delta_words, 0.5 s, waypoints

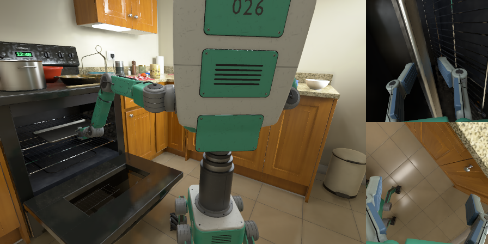R 571 70 1320, -3 94 34, 100 0 9, 116. L -703 499 1185, -80 31 51, 26 95 -17, 36. Base. Camera 1105, 1 32 95, 100 -2 0

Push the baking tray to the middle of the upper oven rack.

R right 0 tipaway 0 L right 38 up 17 near 29 tipaway 0 close 36 B500500500
